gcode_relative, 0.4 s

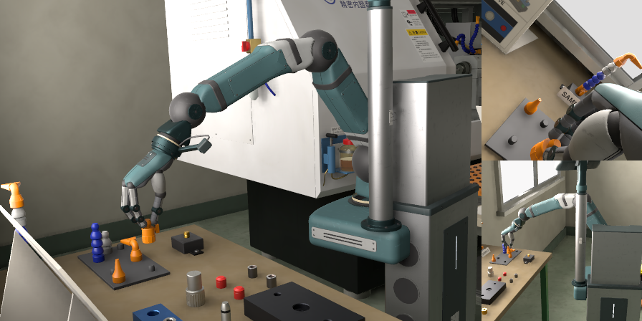R 206 619 102, 0 0 -100, 25 97 0, 9, tips 15 33 125, 21 57 126, 4 56 125. Base. Camera -684 1230 415, 70 -69 -19, -71 -70 -5

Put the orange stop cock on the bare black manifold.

G91 G1 X15.6 Y-78.8 Z5.2 A-0.1 B-0.3 C-3.6 S0.0
M100 (thumb) 0.0 2.0 -0.9
M100 (index) -0.4 -2.0 -1.1
M100 (middle) -0.2 -1.0 -0.2
